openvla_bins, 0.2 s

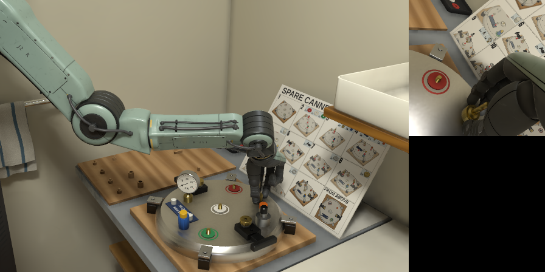R 143 149 1189, -3 91 41, 43 -36 83, 20, tips 20 34 149, 31 76 150, 8 71 150, -13 49 80. Base. Camera 696, 3 -91 -41

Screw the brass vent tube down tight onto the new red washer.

128 128 128 128 128 128 5 128 135 127 128 124 128 128 129 127 128 128 125 128 128 128
